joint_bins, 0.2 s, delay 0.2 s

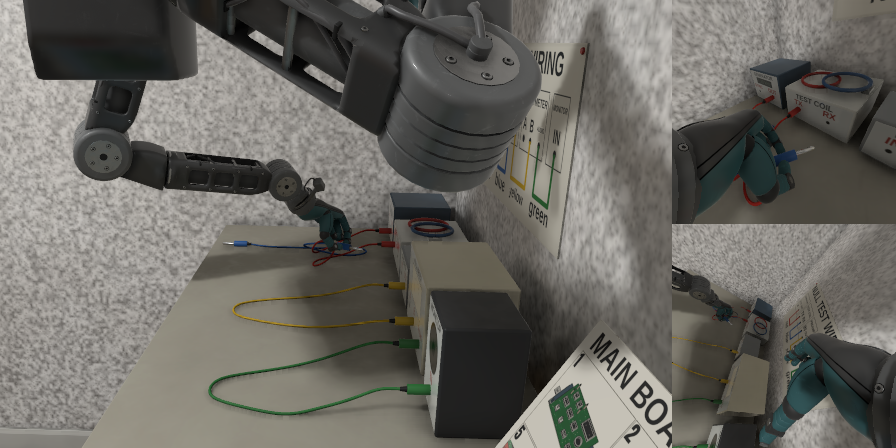R joints 50 40 -37 138 64 -98 18, 390 -96 464, 8 -10 -99, 60 80 -3, 96, tips 15 -12 123, 21 106 124, 4 106 125, -13 107 122. L joints -27 6 11 107 0 -38 53, 398 359 45, 31 -29 -91, -67 -74 1, 3, tips 17 -34 106, 19 -58 108, 6 -45 63, -10 -43 55. Torso joints 688. Base. Camera 59 -849 495, 25 92 -30, 97 -25 2

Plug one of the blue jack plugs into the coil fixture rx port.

128 128 128 128 128 128 128 255 128 128 128 128 128 128 128 128 128 128 128 128 141 118 123 114 87 116 175 1 128 128 128 128 128 128 128 128 128 128 128 128 128 128 128 128
